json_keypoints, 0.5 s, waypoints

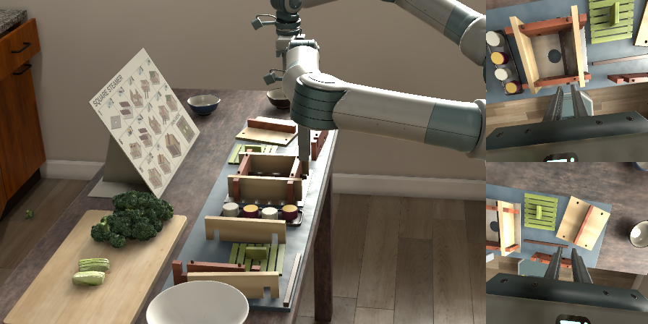R 645 -287 164, 0 0 -100, 0 -100 0, 22. L 568 -25 99, 0 -1 -100, 0 -100 1, 20. Base. Camera 303 1793 976, 20 -88 -44, -98 -20 -5
{"right": {"points": [644.7, -287.2, 283.7, 644.7, -265.9, 163.7, 644.8, -308.3, 163.6]}, "left": {"points": [567.6, -24.5, 219.1, 567.7, -45.5, 99.3, 567.6, -5.4, 99.0]}, "base": [0.0, 0.0, 0.000]}

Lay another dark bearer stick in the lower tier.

{"right": {"points": [644.9, -285.8, 284.1, 644.8, -264.7, 164.1, 644.9, -307.1, 164.1]}, "left": {"points": [571.8, 182.6, 225.5, 571.7, 160.3, 105.6, 571.6, 203.4, 105.3]}, "base": [0.0, -0.1, -0.001]}
